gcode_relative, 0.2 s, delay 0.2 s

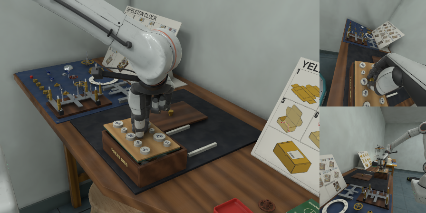R 510 -69 105, -4 6 -100, 48 88 3, 7, tips 21 53 176, 34 79 178, 9 83 178, -14 61 79, -31 60 72. Base. Camera 178 -754 555, 44 78 -45, 87 -49 1

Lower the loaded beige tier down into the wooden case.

G91 G1 X3.5 Y-2.6 Z-0.8 A0.0 B0.0 C0.0 S0.0
